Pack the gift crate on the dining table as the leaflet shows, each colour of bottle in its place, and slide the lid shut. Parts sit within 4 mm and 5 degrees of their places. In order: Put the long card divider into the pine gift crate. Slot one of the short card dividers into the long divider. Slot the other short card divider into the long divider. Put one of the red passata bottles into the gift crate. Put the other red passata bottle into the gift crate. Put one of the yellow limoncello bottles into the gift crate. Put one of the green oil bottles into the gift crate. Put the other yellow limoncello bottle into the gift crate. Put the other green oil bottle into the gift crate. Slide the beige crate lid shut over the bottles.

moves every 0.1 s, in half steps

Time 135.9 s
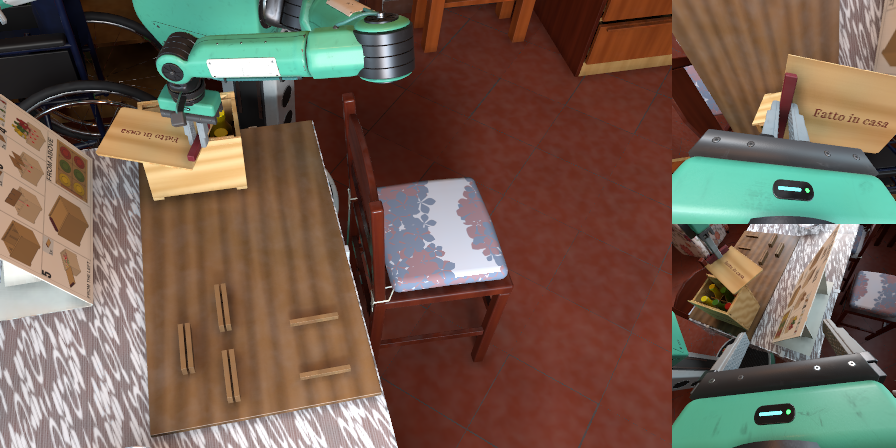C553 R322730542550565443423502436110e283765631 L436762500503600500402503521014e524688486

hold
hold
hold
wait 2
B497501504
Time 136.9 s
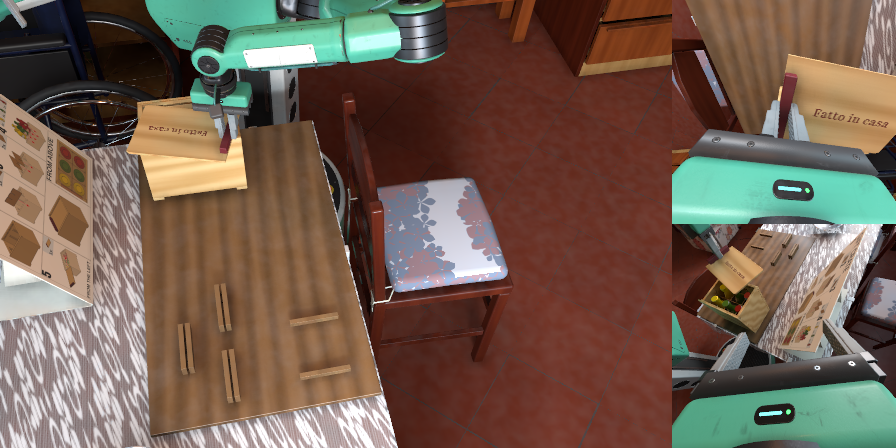C553 R337730539556565448431502428110e288765625 L454762508503600500401503511014e540688501

B450515567
B447515571
B448515569
B454513563
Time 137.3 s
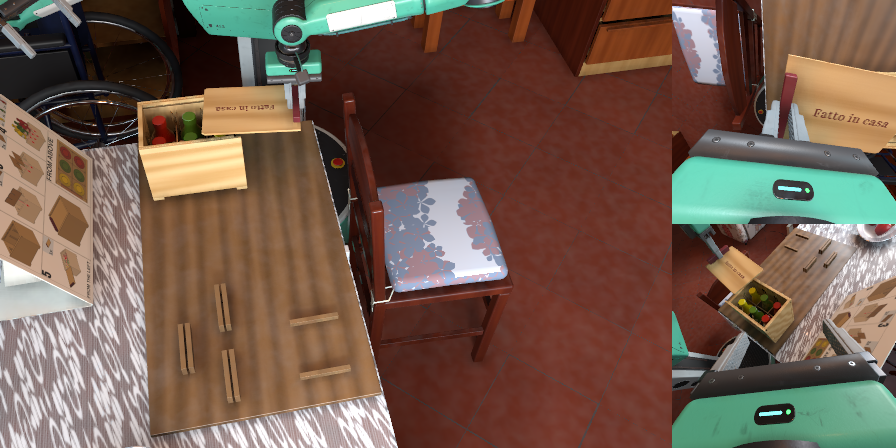C553 R367729539565565460446502416110e301765613 L488762532503600501400503491014e573688541

B462512553
B472509539
B484505522
hold
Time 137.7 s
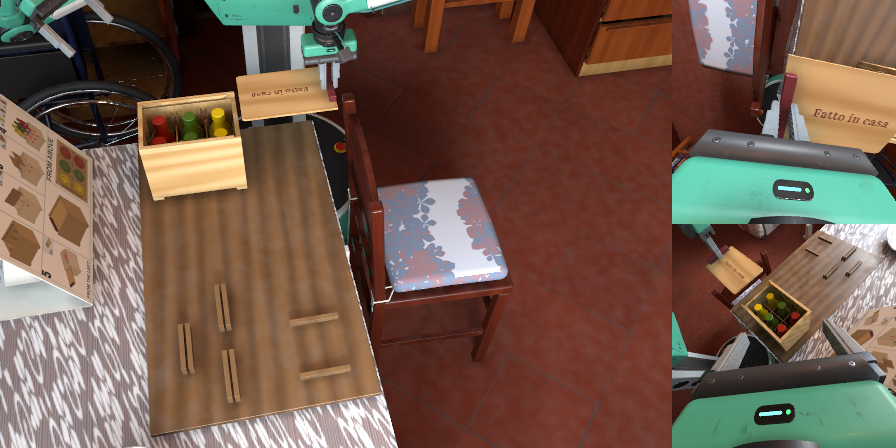C553 R381729540568565467455502411110e310765606 L502762545502600501402502481014e588689567

hold
hold
hold
hold
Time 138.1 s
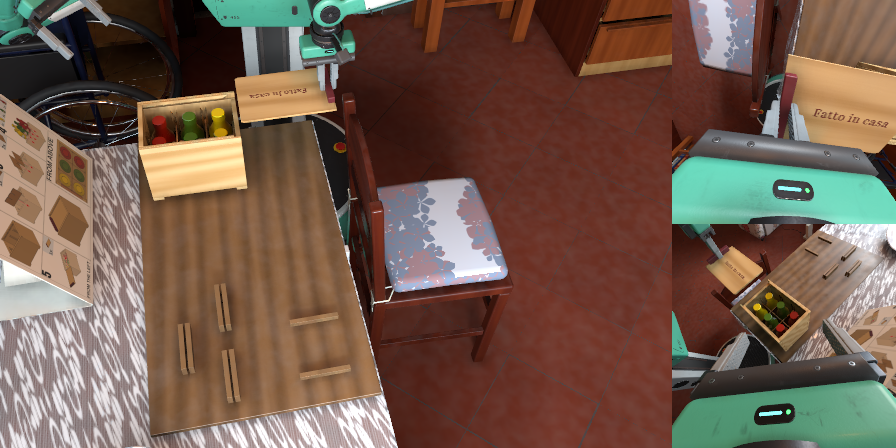C553 R380730540568565467455502411110e310765606 L501762545503600501402503481014e588689567

hold
hold
hold
L501522503
